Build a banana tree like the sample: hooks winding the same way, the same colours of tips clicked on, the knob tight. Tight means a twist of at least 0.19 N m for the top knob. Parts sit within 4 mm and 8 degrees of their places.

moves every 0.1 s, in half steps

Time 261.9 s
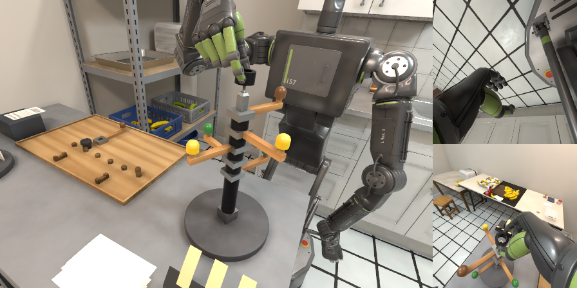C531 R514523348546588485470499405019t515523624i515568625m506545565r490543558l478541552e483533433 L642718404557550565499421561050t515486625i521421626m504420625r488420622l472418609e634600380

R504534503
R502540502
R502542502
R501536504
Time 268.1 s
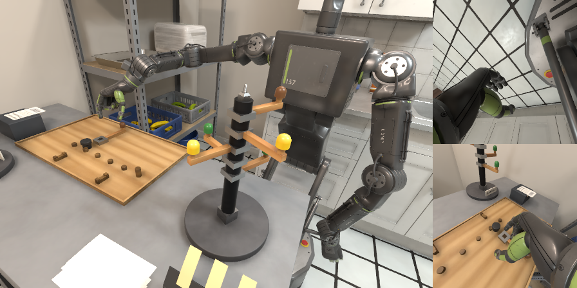C531 R408590435493590456401499514035t515512624i515581625m506544574r490540566l479539559e476547518 L642717405557550565499421561050t515486625i521421626m504420625r488420622l472418609e634600379

R450550545502526500500
R462546535502522502500
R479536520500518502500
R494524509500512500500
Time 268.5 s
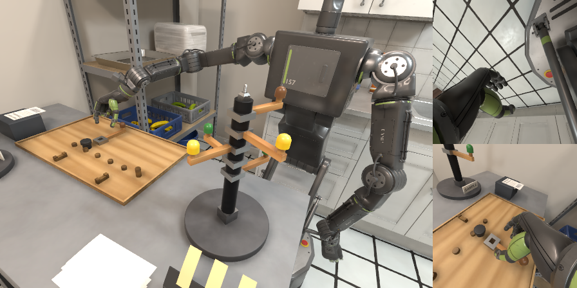C531 R399600443486590459404499530035t515512624i515581625m506544574r490540566l478539559e477552516 L642717405557549565499421561050t515486625i521421626m504420625r488420622l472418609e634600379

R502510502
hold
R502498500
hold
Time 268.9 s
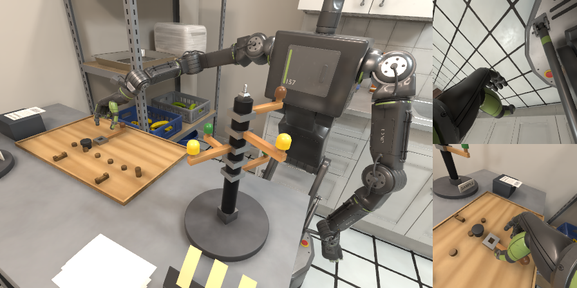C531 R398602443485590459406499533035t515512624i515581625m506544574r490540566l478539559e477553515 L642717405557549565499421561050t515486625i521421626m504420625r488420622l472418609e634600379

hold
R501502496500500502500
R500512492
R499526487
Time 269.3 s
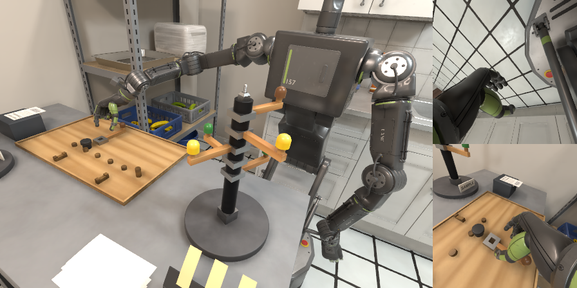C531 R398604442484590459406498533035t515512624i515581625m506544574r490540566l478539559e477555514 L642717405557550565499421561050t515486625i521421626m504420625r488420622l472418609e634600379

R497536483e499522477
R496540481
R495534483
R499524487502500502500
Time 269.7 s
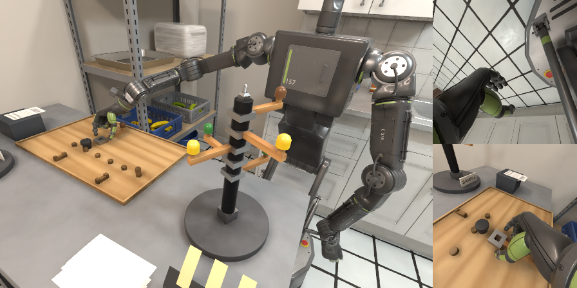C531 R396611439484590459406498533035t515512624i515581625m506544574r490540566l479539559e477560509 L642717405557549565499421561050t515486625i521421626m504420625r488420622l472418609e634600379

R499512494t500506500i500495500
R500504498
Ri500495500
R502500500t500505500i500495500
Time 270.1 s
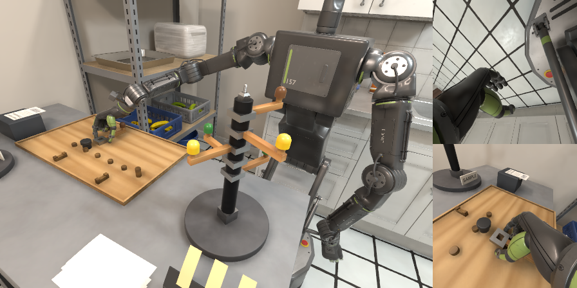C531 R396614438483590459406497533030t515515625i515576626m506544574r490540566l478539559e477562508 L642717405557550565499421561050t515486625i521421626m504420625r488420622l472418609e634600379

Ri500494500
Rt500505500i500494500
Ri500499500
Rt499506500i500501500
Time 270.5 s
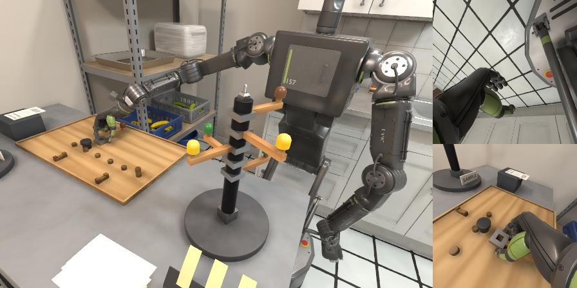C531 R396614438484590459406498533027t516515625i515572626m506544574r490540566l478539559e477562508 L642717405557550565499421561050t515486625i521421626m504420625r488420622l472418609e634600379

hold
Rt499507500
hold
Rt500508499
Rt499508499
Rt500507498i501494499
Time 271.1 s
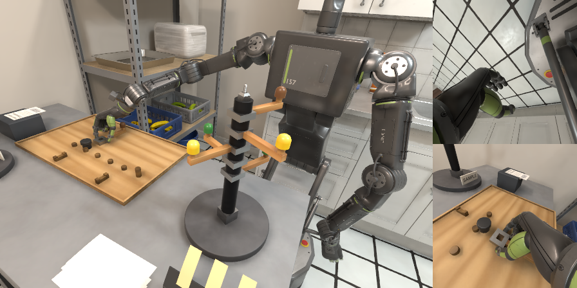C531 R396614437484590459406498533024t516520625i515574626m506544574r490540566l478539559e477562507 L642717405557550565499421561050t515486625i521421626m504420625r488420622l472418609e634600379

Rt500515497i502486497m500500498r500500497l500501498
Rt501522494i503478494m500500497l501500497
Rt501524494i503478494m500500497r500500497l501501497
Rt501524494m500500497r500500497l501501498
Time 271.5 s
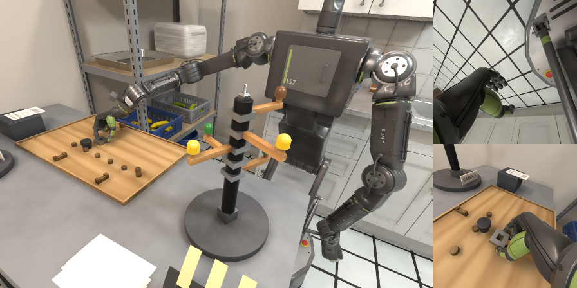C531 R396614437484590459406498533021t516521624i516571625m506544571r490540563l479539557e477562507 L642717405557550565499421561050t515486625i521421626m504420625r488420622l472418609e634600379

R502494502m500500497l501501498
R500486502m500500497r500500497l500500498
R502466498t501521495i501482495m500500497r500500497l500500498
R507446495t502514497i500488497m500500497l500500498
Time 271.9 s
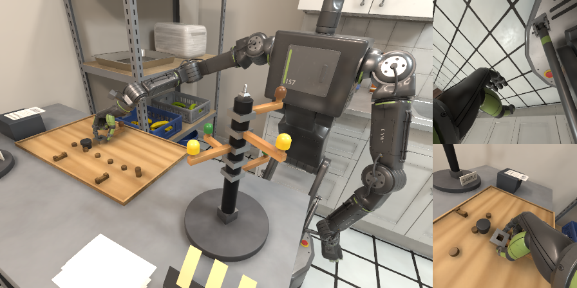C531 R396612438484590460406498533021t514521624i516571625m506544567r491540560l479540554e477561508 L642717405557549565498421561050t515486625i521421626m504420625r488420622l472418609e634600379

R519430488500496502500t503511498i500491498m500500497r500501497l500501498
R529424477500492500500t503514498i501489498m500500497l500501498
R547428463500486500500t502516497i502486497
R559432451498482500500t501518496i502483496m500501498r499501499l500501499
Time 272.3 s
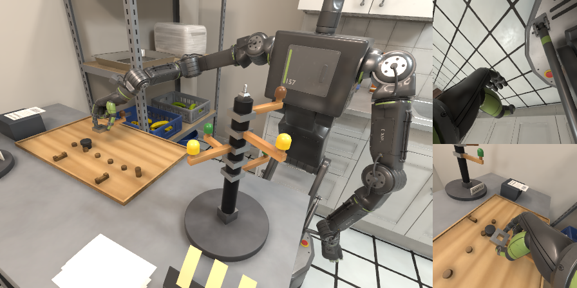C531 R402597433485590459404497527021t516522625i515572625m506544564r491541557l479541552e475556511 L642717405557549565499421561050t515486625i521421626m504420625r488420622l472418609e634600379

R569438443498478500500t501519495i502481495r499501499e494482501
R574440440500476500500t502521494i503479494e493486494
R576442436500476500500t502522494i503478494r500501499e493494486
R578442437500476498500
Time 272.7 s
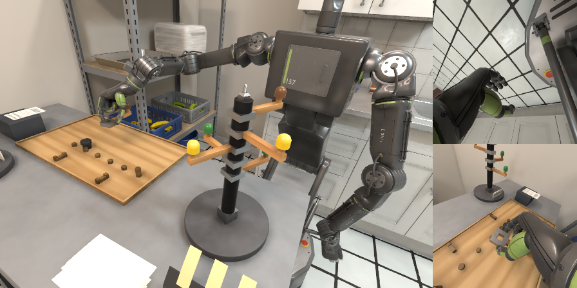C531 R417585420493590457401497511021t515522624i515572625m506545563r490542556l478542551e474553509 L642717405557549565499421561050t515486625i521421626m504420625r488420622l472418609e634600379

R576442436500476500500
R576442436500476500500
R576442436500478500500
R576442438498478500500
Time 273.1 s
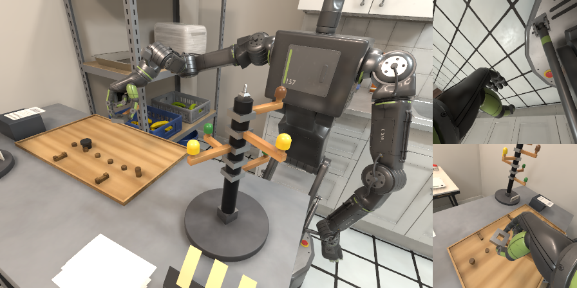C531 R434573406500590456400497494021t515522624i514572625m506545563r490543556l478542551e472554501 L642717405557549565499421561050t515486625i521421626m504420625r488420622l472418609e634600379

R576442436498476498500
R576442436500476498500
R578442437500476500500e489492432
R578442437500476500500
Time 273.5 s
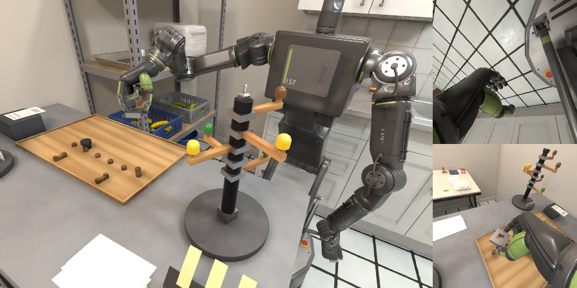C531 R450561392508590457403498476021t515522624i514572625m506545563r490543556l478542551e470555487 L642717404557549565499421561050t515486625i521421626m504420625r488420622l472418609e634600379

R576440438500476500500
R576442438500478500500
R576442436500478500500
R576442436498476500500
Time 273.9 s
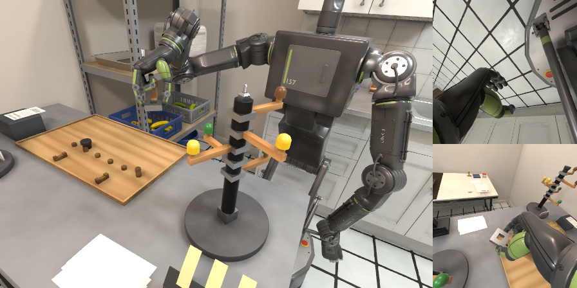C531 R467549378515590459409498460021t515522624i514572625m506545563r490543556l478542551e470551470 L642717404557549565499421561050t515486625i521421626m504420625r488420622l472418609e634600379

R576442438498476500500
R576442438498476500500
R576442438500476500500e518458424
R576442438500478500500
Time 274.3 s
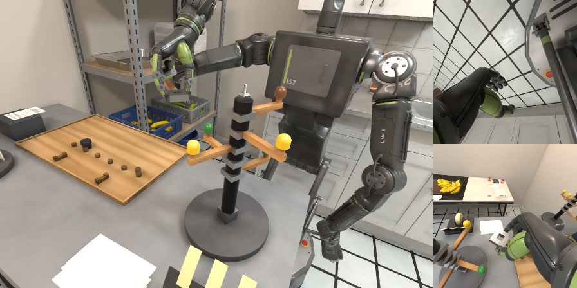C531 R483537365523590463417497444021t515522624i514572625m506545563r490543556l478542551e473544452 L642718404557549565499421561050t515486625i521421626m504420625r488420622l472418609e634600379

R576442438498478500500
R576444438498478500500
R569448445500478500500
R556456454500482500500
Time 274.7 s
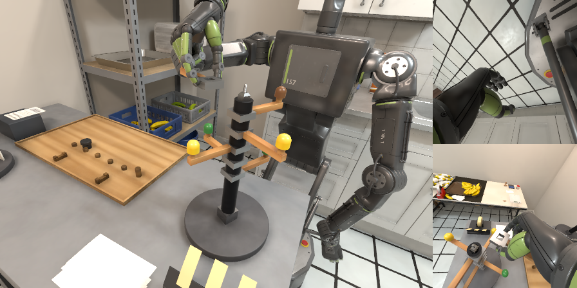C531 R498527353528590466427497432021t515522624i514572625m506545563r490543556l478542551e480535437 L642718404557549565499421561050t515486625i521421626m504420625r488420622l472418609e634600379

R541466468498488500500
R526478481498492500500
R514488493
hold
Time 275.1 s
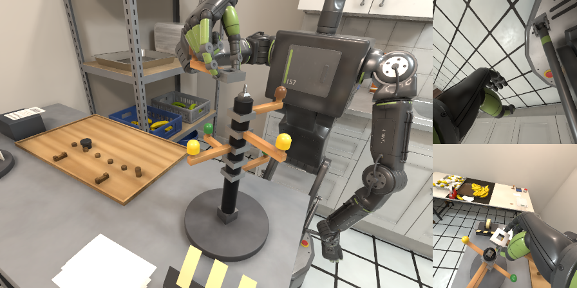C531 R506521346531590469433498426021t515522624i514572625m506545563r490543556l478542551e484530431 L642718404557549565499421561050t515486625i521421626m504420625r488420622l472418609e634600379

R499496504
hold
hold
hold
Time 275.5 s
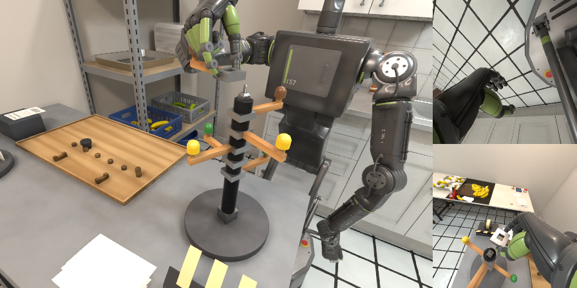C531 R506521346531590469433497426021t515522624i514572625m506545563r490543556l478542551e484530431 L642718404557549565499421561050t515486625i521421626m504420625r488420622l472418609e634600379

R509498508
R520500512502502502500
R529502516501502504500
R537502520501502504500
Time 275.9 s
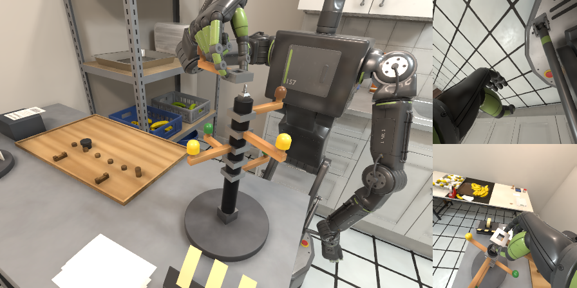C531 R511522348529591469432497427021t515522624i514572625m506545563r490543556l478542551e485531430 L642718404557549565499421561050t515486625i521421626m504420625r488420622l472418609e634600379

R531508519502502502500
R520512512502502502500
R509520508
R503524507
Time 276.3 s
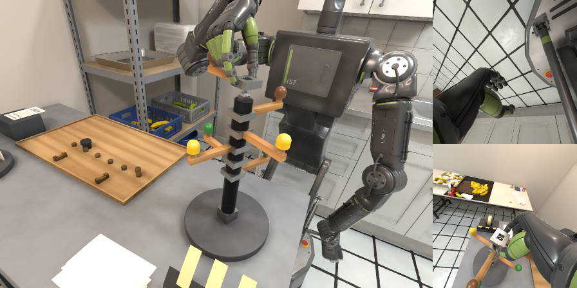C531 R514525350527591469431496428021t515522624i514572625m506545563r490543556l478542551e485533430 L642718404557549565499421561050t515486625i521421626m504420625r488420622l472418609e634600379

R499526506
R497520504
R497514504
R499510504t501516496i503483496
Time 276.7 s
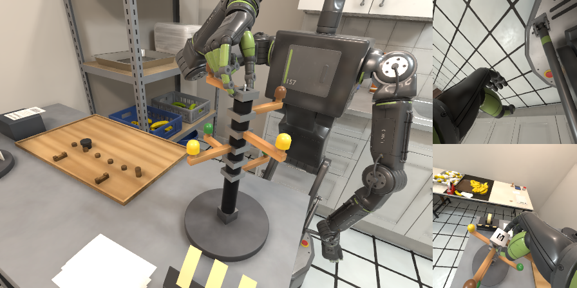C531 R514530350527591469431496428021t515522624i514572625m506545563r490543556l478542551e484537431 L642718404557549565499421561050t515486625i521421626m504420625r488420622l472418609e634600379

Rt500506499i501494499
Rt500499500i500501500
Rt500497500i499503500
Rt500495500i499505500
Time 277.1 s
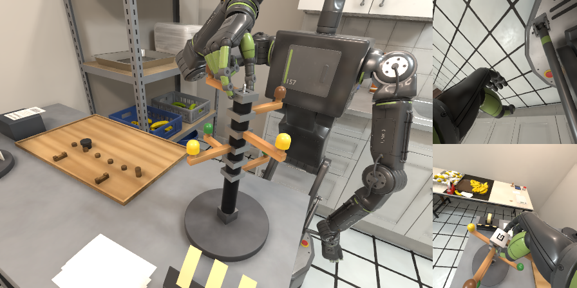C531 R514531350527591469431496428025t515519624i514574625m506545563r490543556l478542551e484537432 L642718404557549565499421561050t515486625i521421626m504420625r488420622l472418609e634600379

Rt500492500i500508500m500499505r500500503l501498502
Rt500494500i501506500m500499506r500499504l500499503
Rt500497500i501503500m500500507r500498507l500498506
Ri501500500m500500506r500499504l500499504
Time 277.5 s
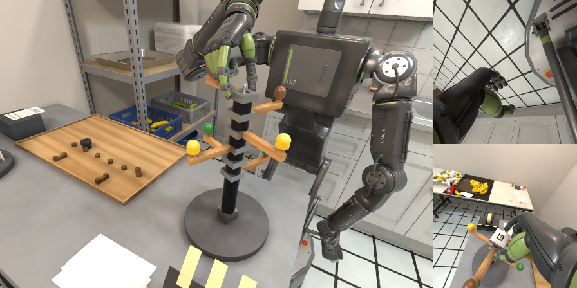C531 R514531350527591470431496428034t515513624i515581625m506544569r490541560l478540555e484537432 L642718404557549565499421561050t515486625i521421626m504420625r488420622l472418609e634600379

Rm500500505r500501503
R500496502r500500502l500500502
Rm500500502
hold
Rr500499501l501500501
Rr500499501
R501496504r500500502
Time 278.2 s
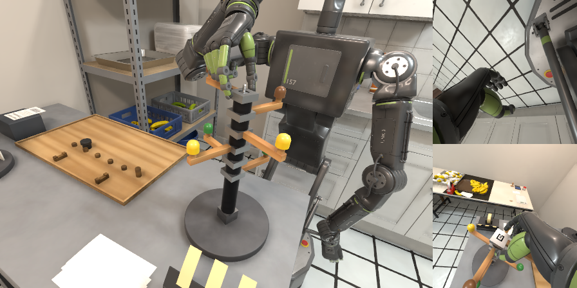C531 R514530350527591470431496428034t515513624i515581625m506544574r490540565l479539559e484537432 L642718404557549565499421561050t515486625i521421626m504420625r488420622l472418609e634600379

R499490506r500500501l500500501
R494478509e495482503
R489464514
R486450520
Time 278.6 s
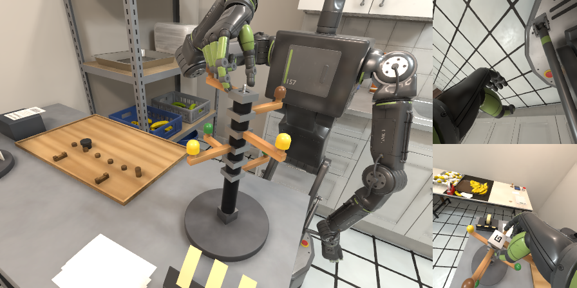C531 R513527351527591470431496428034t515513624i515581625m506544574r490540566l479539560e483534432 L642718404557549565499421561050t515486625i521421626m504420625r488420622l472418609e634600379

R483446521
R484448519e492458511
R489458516e489456516
R494472511e491468514
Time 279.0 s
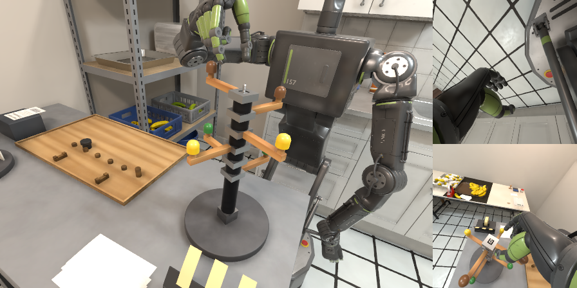C531 R509516355527591470431496428034t515513624i515581625m506544574r490540566l479539560e481525434 L642718404557549565499421561050t515486625i521421626m504420625r488420622l472418609e634600379

R496486507e497486505
hold
hold
hold
Ri500501500m500500501
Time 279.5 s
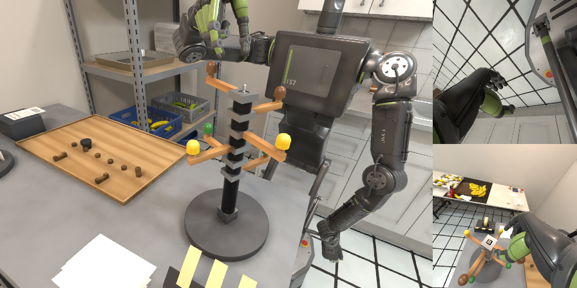C531 R509514355527591470431496428034t515513624i515581625m506544574r490540566l479539560e481524435 L642718404557549565499421561050t515486625i521421626m504420625r488420622l472418609e634600379

Rt500494501i502507501m499501511
Rt500485501i505517501m498510532
Rt500479499i507520499m499539546
Rt500482497i506515498m501559536
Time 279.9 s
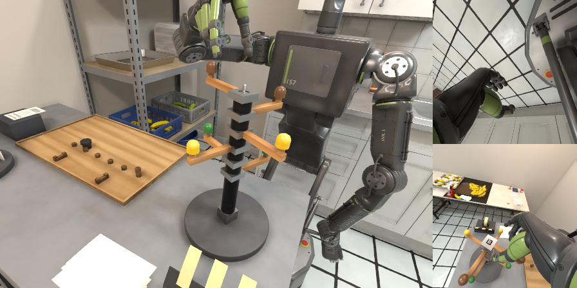C531 R509514355527591470431496428053t515502626i518593627m505548598r490540566l479539560e481524435 L642718404557549565499421561050t515486625i521421626m504420625r488420622l472418609e634600379

Rt500489498i504509498m502546518
Rm502528502
hold
hold
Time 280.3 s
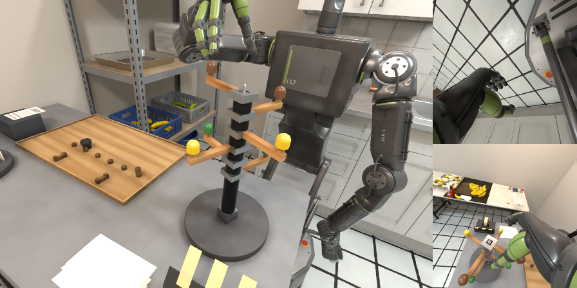C531 R509514355527591470431496428096t515488623i524606624m507604626r490540566l479539560e481524435 L642718404557549565499421561050t515486625i521421626m504420625r488420622l472418609e634600379

R490498508t500511501i500484501m500488500
R476498518502502502500t500516501
R455498530504506503500t500515501i500487500m500488500
R437496540504508503500t500512500i500489500m500488500e473492543
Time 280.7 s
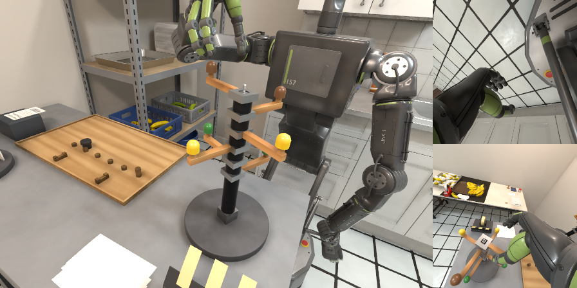C531 R505515357526592470430496428077t515501624i523591625m507595625r490540566l479539560e479524438 L642718404557549565499421561050t515486625i521421626m504420625r488420622l472418609e634600379

R420498551505510505500t500512500i500489500m500488500e465486562
R409500557505510505500t500506500i500495500m500489500e466490565
R409508557505510505500t500504500i500497500m500495500e471502561
R409518555507512506500i500498500m500499500 Le497500504
